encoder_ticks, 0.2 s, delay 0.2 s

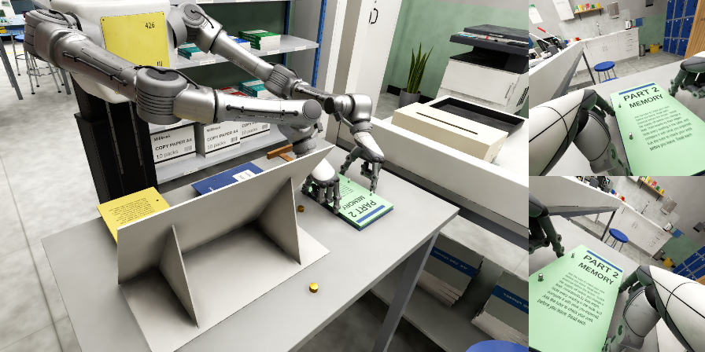R joints 81 15 -76 52 -133 68 -98, 773 56 18, 4 6 -100, 95 -32 2, 69, tips 9 -9 132, 17 104 136, 7 47 81, -11 43 72. L joints 49 35 -35 71 62 -56 23, 811 207 19, -7 -38 -92, -98 20 0, 71, tips 9 10 132, 16 -106 136, 6 -47 81, -11 -43 71. Torso joints 722. Base. Camera 1054 -636 565, -48 69 -55, 81 59 4
2967,2215,1181,2634,533,2820,933,69,9,-9,132,17,104,136,7,47,81,-11,43,72,2609,2449,1649,2855,2753,1414,2312,71,9,10,132,16,-106,136,6,-47,81,-11,-43,71,722,0,0,2048

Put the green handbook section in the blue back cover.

2966,2224,1179,2651,533,2820,942,63,10,-6,133,20,99,137,6,47,81,-10,43,71,2609,2451,1652,2849,2765,1416,2299,62,10,5,134,21,-98,137,6,-47,81,-10,-43,71,723,0,0,2048
